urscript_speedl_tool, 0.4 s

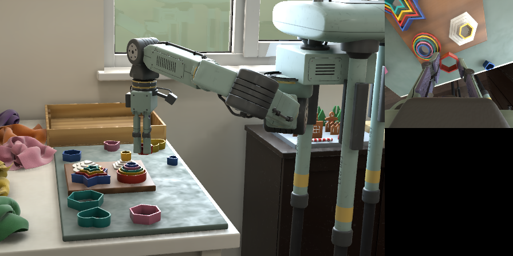R -116 438 1570, 1 100 0, 17 0 99, 38. Base. Camera 547, 1 24 97, 100 -2 0

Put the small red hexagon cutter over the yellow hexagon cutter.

speedl(in_tool([0.125, 0.071, 0.013, 0.00, 0.00, 0.22]), a=5)
rq_move(187)
set_base([0.000, 0.000, 0.000])
